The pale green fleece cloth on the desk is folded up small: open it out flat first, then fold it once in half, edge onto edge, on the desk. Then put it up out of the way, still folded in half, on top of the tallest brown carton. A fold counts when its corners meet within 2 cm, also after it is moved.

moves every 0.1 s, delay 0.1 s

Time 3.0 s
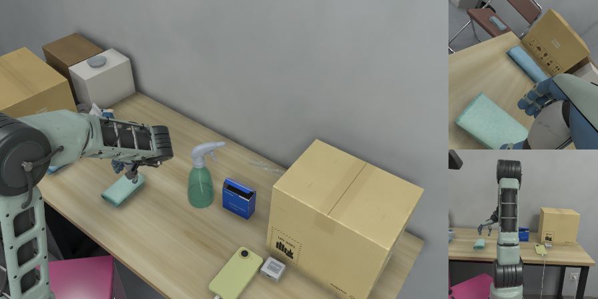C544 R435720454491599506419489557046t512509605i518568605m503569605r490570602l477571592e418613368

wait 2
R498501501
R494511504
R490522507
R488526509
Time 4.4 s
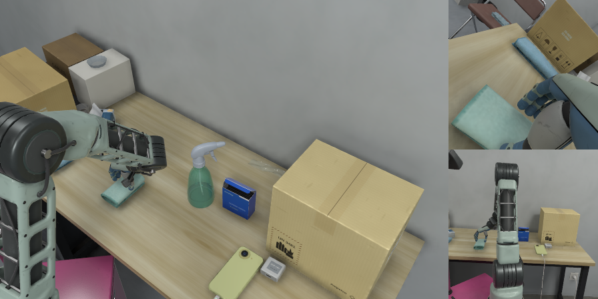C544 R430733458491599506418489557043t513511605i518567606m503567605r490568602l477569592e421616377

R500515499t500505500i500494500m500494500r500495500l500495500
Ri500493500m500494500r500495500l500495500
Rt500505500i500494500m500495500r500495500l500495500
Rt500505500i500493500m500494500r500495500l500495500
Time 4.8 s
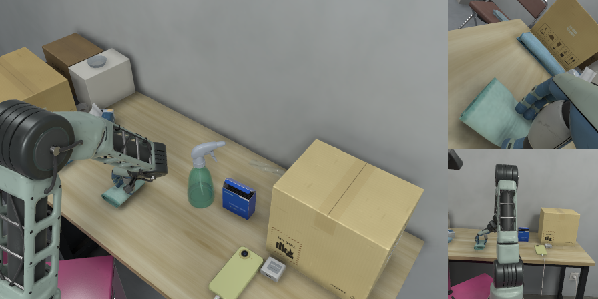C544 R430738458491599506419489557032t512516605i518560606m503561606r490562602l477563592e423618380

Rt500505500i500493500m500494500r500495500l500495500
Rt500506500i500493500m500494500r500495500l500495500
Rt500507499i500491499m500494499r500494500l500495500
Rt500508499i500491499m500493499r500494500l500495500
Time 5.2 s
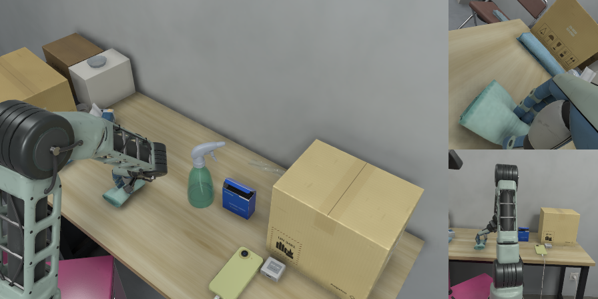C544 R430738458491599506419489557024t512518605i518555606m503556606r490556602l476557592e423618380

Rt500508499i500491499r500494500l500495500
Rt500503500i500491499m500494500r500494500l500495500
Ri500497499m500494500r500494500l500495500
Rt500503499m500494499r500494499l501495500
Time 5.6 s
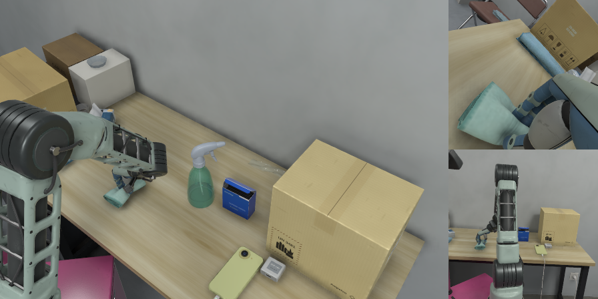C544 R430737458491599506419489557019t512518606i518549607m503551606r490549603l476550592e423618380

Rm500493499r500493499l501495500
Rm500492499r500494499l500494500
Rr500494500l500495500
R499498500500500499500t500510499i500495499m500497498r500497500l500497500
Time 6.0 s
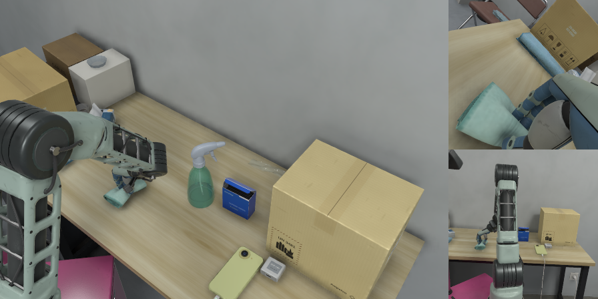C544 R430737458491599506419489557019t513517605i518550606m503547607r489543602l476544592e423618380

R497487502497500494500t501515497i499493498m500497497
R494476504493500490500t501520496i499491497m501496497r500498499
R489472506491500487500i499492497m501495498l500499500
R487475508490500486500t501517496
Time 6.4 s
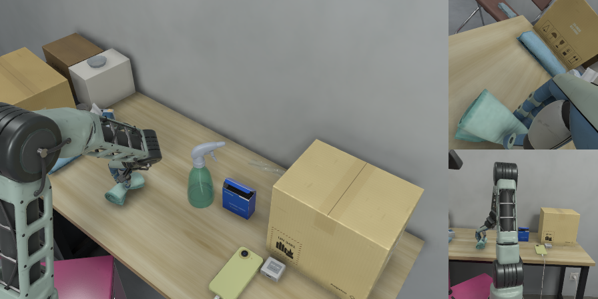C544 R429731459501600499418501557013t513521605i517547606m503546606r489541603l477542592e419616376

R485480509490500486500i500492497
R484486510491500486500t501517496m500494498r501498500l500499500
R483492511491500486500
R483498511490500486500i499492498r501498499
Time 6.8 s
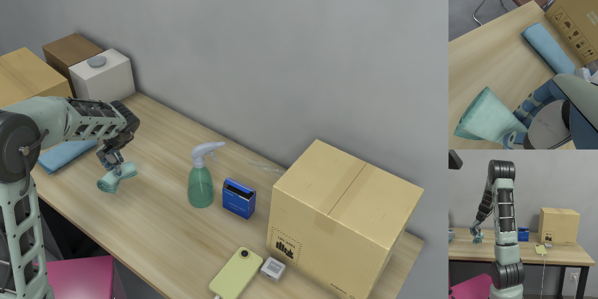C544 R423724463522596485421526555012t513522605i518547605m504545606r489541603l476541592e412614374

R485503510490500486500t500517495i499491497r500498499
R486507508491501486500m500494497
R488510507491501486500t500517495i499491497m500494498
R488512507491500486500e481510524
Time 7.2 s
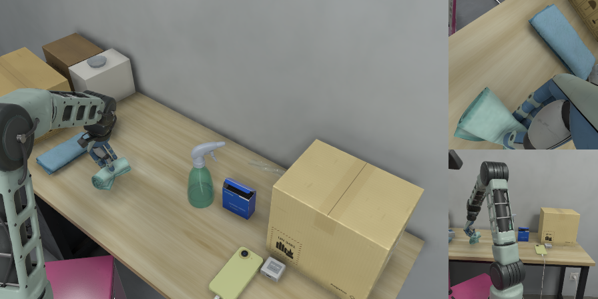C544 R417725467541587472429550550010t513522605i518545606m503544606r489539602l476540592e407616380

R488515507491500488500
R489517507493500490500t500518495
R490520506494500492500i500491497m501494497
R491521505496500493500
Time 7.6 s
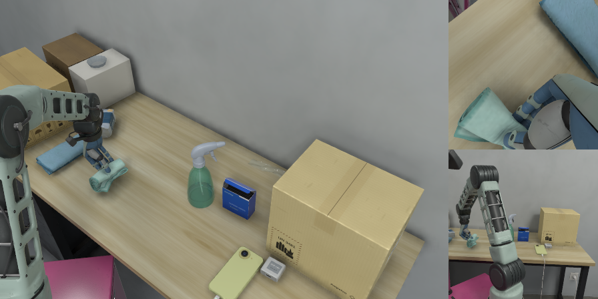C544 R414732470554575462439567543009t513522605i517545606m503544606r489539602l476540592e400621391

R495513502498500496500
R498503500
hold
hold
hold
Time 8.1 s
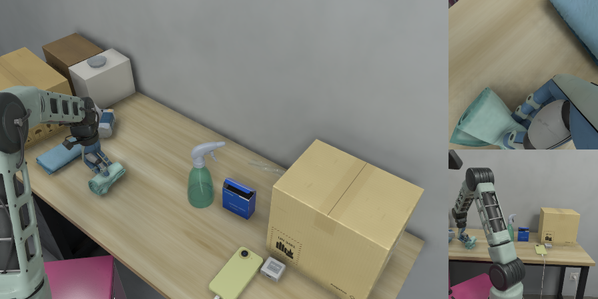C544 R412737471558571460442571541009t514522605i518544606m504543606r489539602l476540592e397624397

Rt500518495m500495498
Rt500513497i499498499m500501499r500505501l499505501
Rt499504499i499509500m500510500r499512501l499513501
Rt499498499i499516500m500512499r500516500l500518500
Rt499497499i500515499m500513499r500515499
Rt499496499i500511499m500511499r501510499l501507499
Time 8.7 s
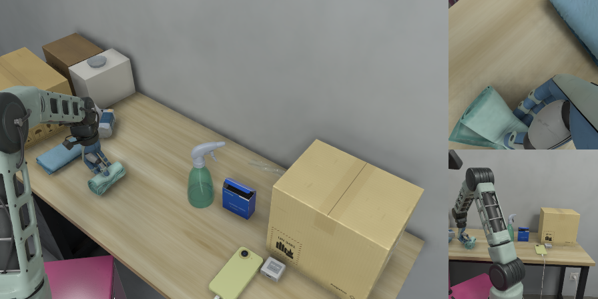C544 R412737471558571460442570541020t513521605i518555606m504553605r489551603l476554593e397624397

Ri500505499m500506500r501506500l501505499
Rt500499500i500499500m500501500
hold
Rt500503500i500501500m500501500r500498500l500498500
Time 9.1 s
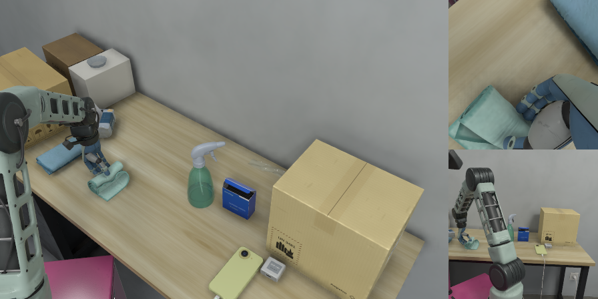C544 R412737471558571460442571541030t512518604i518561605m504560605r490559602l477561592e397624397

Rt501508499i500499500m500499500r500497500
Rt501513498i500497500m500498500l500497500
R499496500501500501500t501512497i500495499
R497485501503500504500i500496499m500497500r500498500l500498500
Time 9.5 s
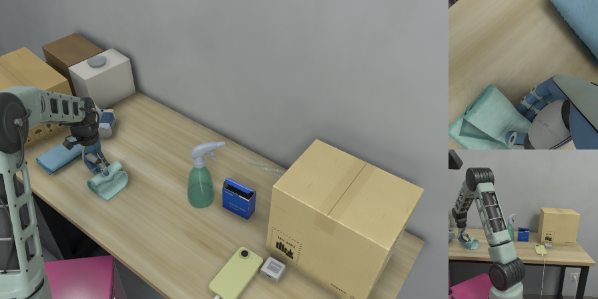C544 R412737471558571460442570541020t513526603i518559605m504559605r490557602l477558592e397624397

R497475501505500508500t500503500r500497500l500498500
R501473498508500511500t500499501i500499500m500499500r500498500
R507478495509500512500t500498501i500500501r500498500l500498500
R510483492509500513500
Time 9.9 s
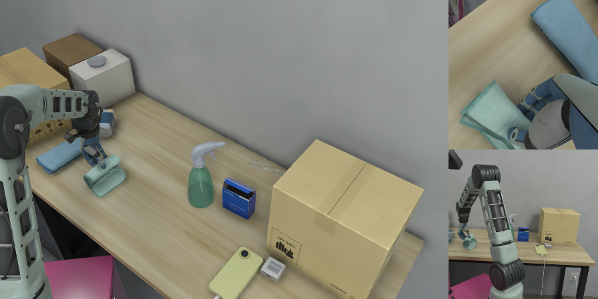C544 R412728471548581467434558547016t513528603i518558605m504557605r490555602l477556592e401620389

R512487490509500514500t499499500r500498500l500498500
R514488489509500514500t499499500
R516490488510500514500
R517493487509500514500t500499500
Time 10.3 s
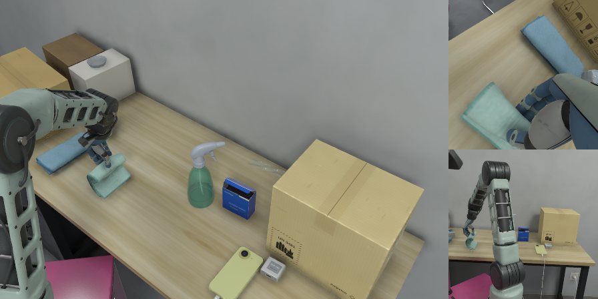C544 R417723467530593479424537553018t513526604i518558606m504557605r490553603l476554592e408616379

R519496486509500514500
R520500486510500514500
R522503484510500514500t500499501
R523505483509500514500t500493501i500502500m500502501r500506500l500507500
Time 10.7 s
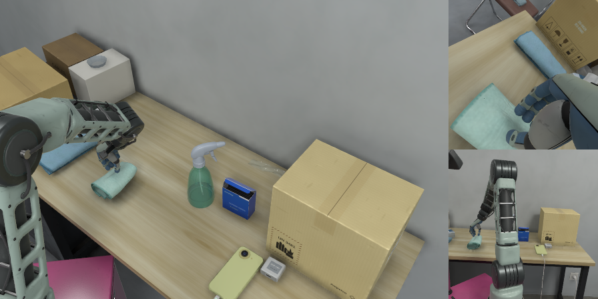C544 R425722462510599493419512557019t513526604i518558606m504557605r490553602l477554592e414614372

R520505486508500512500t500494501
R512503492505500507500t500495500m500502500r500506500
R503500497502500502500
hold
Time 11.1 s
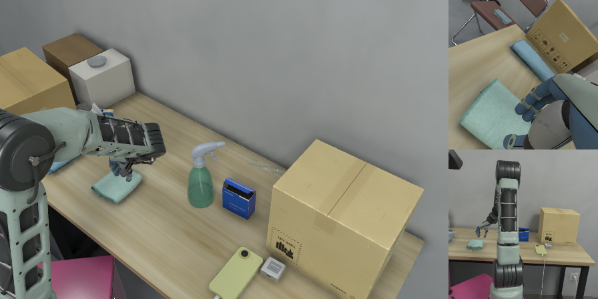C544 R431724457495600503418494557027t513520605i518560606m504559605r490559602l476561592e419614370

hold
hold
R498516505500497500500t500497500i500502500m500503500r500503500l500503500e504506518
R497532510501495501500e510511532
R497532509501496501500
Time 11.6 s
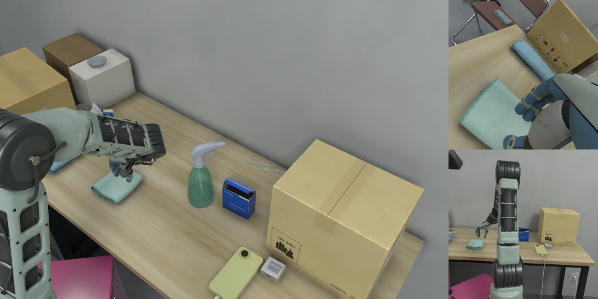C544 R431726458495600503417494556028t513519604i518560606m504560605r490560603l476562592e420615373

R498524504501497501500
R498519501
R499516500
R500509500
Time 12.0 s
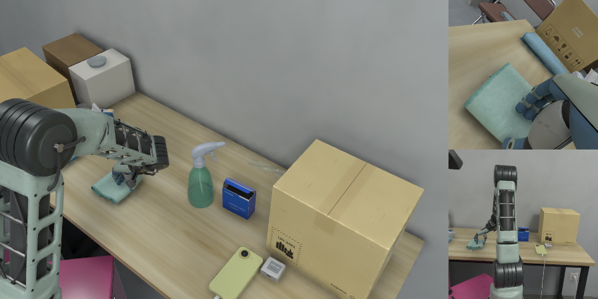C544 R430738461493600504415492552033t512517604i518561606m504562605r490562603l476564592e424619383

R500504499499500499500i500501500
hold
Rm500500501
Rt500504500i500497500m500497501r500496500l501495500
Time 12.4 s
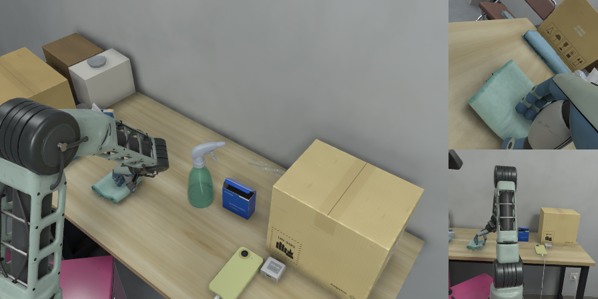C544 R430740461493600504415492552032t512516604i518561605m504562604r490562602l476564592e425619384

Rt500505500i500496500r500495500
Ri500496500m500496501r500495500l500495500
Rt500504500i500496500m500496500r500494500l500495500
Rt500504500i500495500m500496500r500494500l500495500
Rt500504500m500496500r500494500l500495500
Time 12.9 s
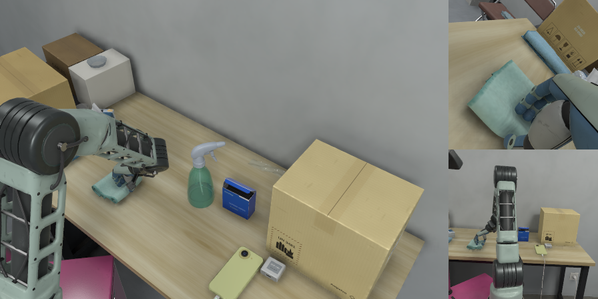C544 R430740461493600504415492552026t513521604i518559605m503559605r490558603l477558592e425619384

Rt500504500i500495500m500496501r500494499l500495500
Rt500504500i500494500m500496501r500494499l500495500
Rt500504500m500496501r500494499l500495500
Rt500504500i500499500m500495500r500495500l500495500
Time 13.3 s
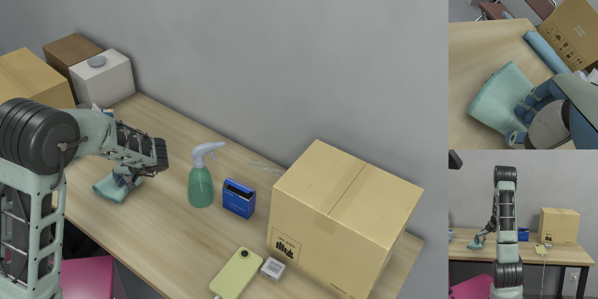C544 R430740461493600504415492551019t513525605i518557606m504556605r490552602l477552592e424619384

Rt500505500m499500500r500495500l500495500
Rt500505500r500495500l500495500
Rt500506500r500495500l500495500
Rt500506499r500494500l500495500
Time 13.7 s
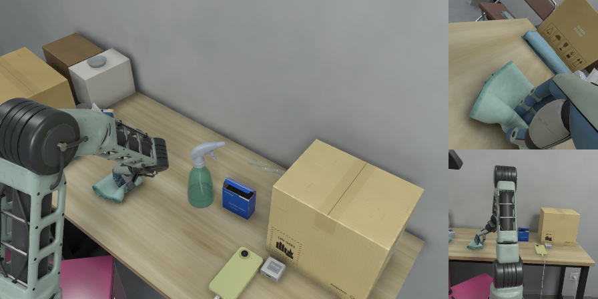C544 R430740461493600504415492551015t513528605i518557606m503556605r489546602l476546592e424619384

Rt500507499r500494499l501496500
Rt500507499r500493499
Rm501500500r501498499
Rt500505498i500496499r501507499l499505500
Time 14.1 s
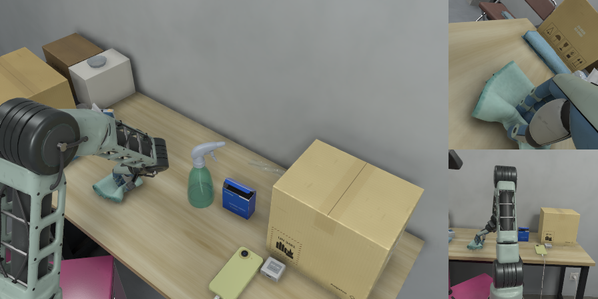C544 R430740461493600504415492551012t513531605i517557606m503556605r489543603l477541592e424619384

Rt500510497i500493499m500498500r501507499l500510500
R500505499t500514495i500490498m500496500
Rt500513495
Rm500496499r500501500
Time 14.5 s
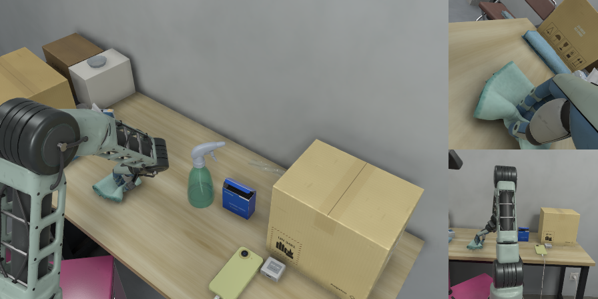C544 R430740461493600504415492552008t514536604i518557606m503556605r490548602l477548592e424619384

hold
hold
Rr500499500
hold
hold
Rr500501500
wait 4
R501503499
R501492498
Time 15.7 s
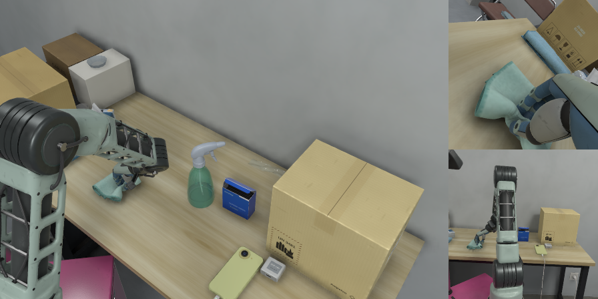C544 R430740461493600504415492552006t514537604i518556606m503556605r490548602l477550592e424619384

R502479498
R503470497
R504465496500501499500
R507461495499502498500
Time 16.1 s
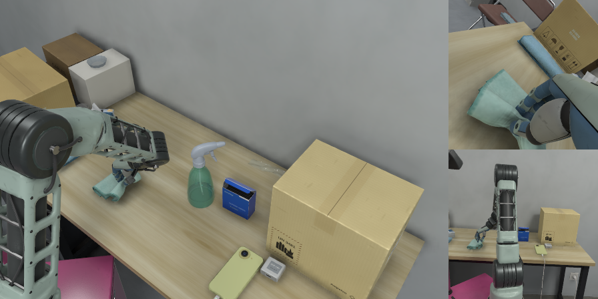C544 R431732460494600503415493552005t514537604i518555606m503555605r490548602l477550592e422617379

R510457493498502498500
R511455492498502498500
R511456492499502498500
R512456492499503497500
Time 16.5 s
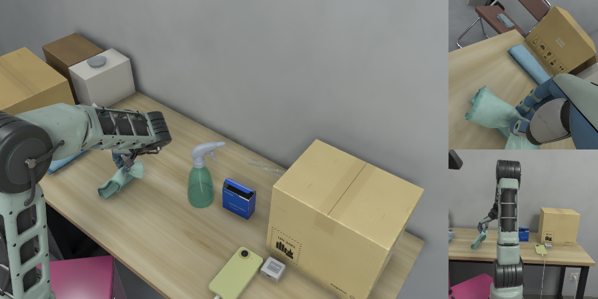C544 R435715458497600502416496554005t513537604i518555606m503555605r490548602l477550592e418613368

R511459493
R506474495499501499500
hold
hold
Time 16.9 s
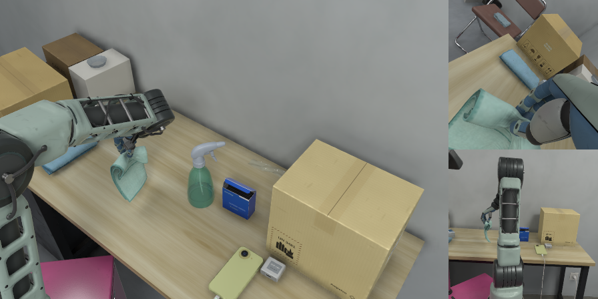C544 R440699455499600500418499557005t513537604i518555606m503555605r490548602l477550592e415611360

hold
hold
hold
hold
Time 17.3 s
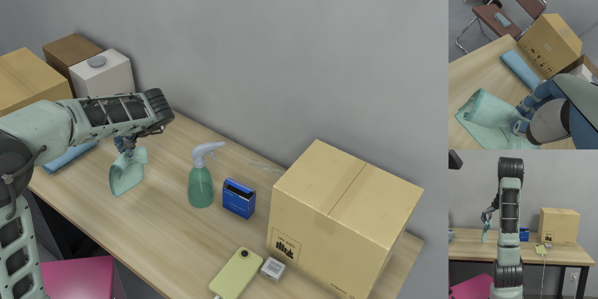C544 R440699455499600500418500557005t513537604i518555606m503555605r490548602l477550592e415611360

hold
hold
hold
hold
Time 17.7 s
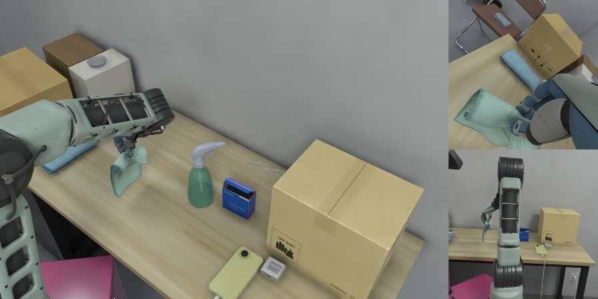C544 R440699455499600500418499557005t513537604i518555606m503555605r490548602l477550592e415611360

hold
hold
hold
hold
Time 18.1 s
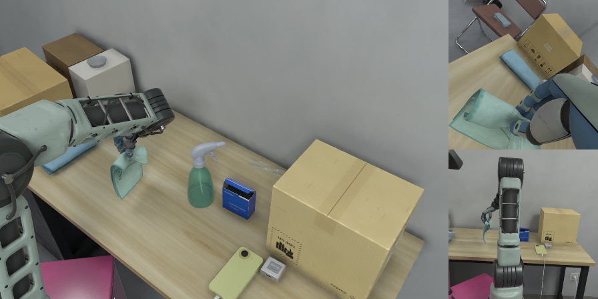C544 R440699455499600500418499557005t513537604i518555606m503555605r490548602l477550592e415611360

hold
hold
R499512500496500493500
R497524502491500487500
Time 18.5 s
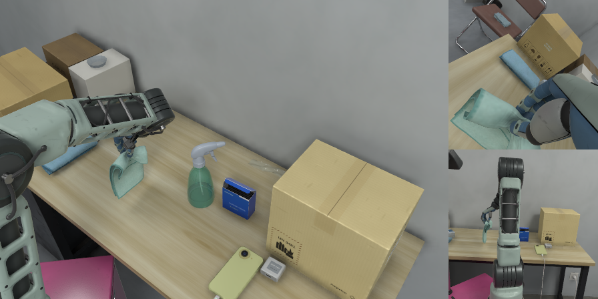C544 R440699455499600500418499557005t513537604i518555606m503555605r490548602l477550592e415611360

R488529507490500485500
R480527511490500486500
R473526515490500486500e492504523
R470526518491500486500
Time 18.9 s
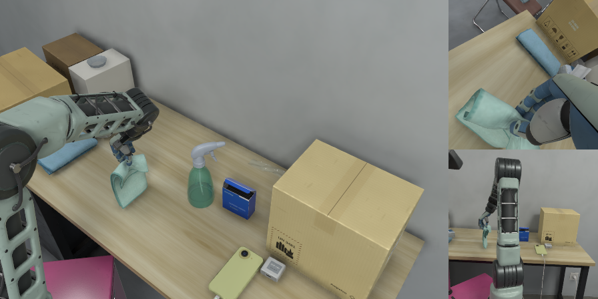C544 R436711457519597486420524555005t513537604i518554606m503554605r490548602l477550592e414612365

R467528519491500485500
R470529518491501486500
R472527516491500487500
R476524513492500488500
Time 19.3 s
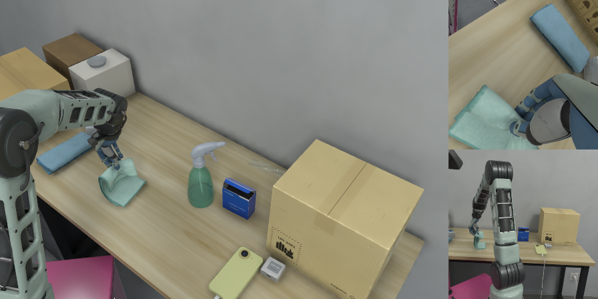C544 R424723465539588473428548550005t513536604i518554606m503554605r490548602l477550592e410616378

R479521512493500490500
R481519511494500491500
R482519510495500491500
R484517509495500492500
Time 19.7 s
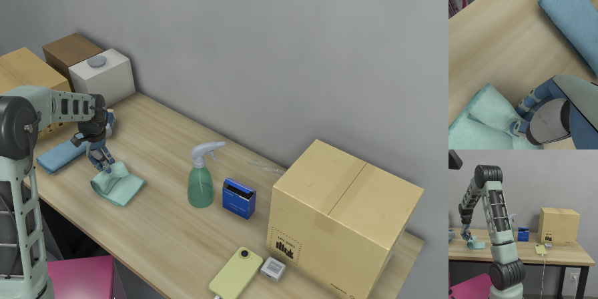C544 R415732470552577463437564544005t513537604i518554606m503554605r490548602l477550592e404621392

R490510505497500495500
R496503501499500498500
R499499499
hold
